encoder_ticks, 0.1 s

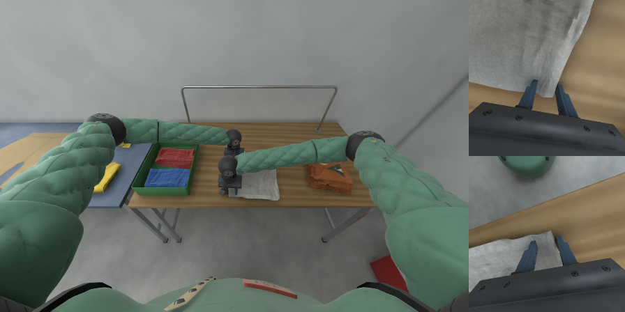R joints 71 27 -104 114 -115 80 -82, 566 15 17, 0 -5 -100, 10 99 -5, 39. L joints 78 25 -106 93 -102 67 -114, 752 -4 16, 0 -5 -100, 9 99 -5, 36. Torso joints 771. Base. Head 0 46. Camera 144 0 731, 69 0 -73, 0 -100 0
2860,2359,868,3348,738,2960,1109,39,2938,2332,845,3107,889,2815,752,36,771,0,0,2048,2048,2571

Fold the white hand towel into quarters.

2858,2365,867,3349,735,2953,1105,37,2937,2327,842,3102,886,2818,754,33,771,0,0,2048,2048,2571
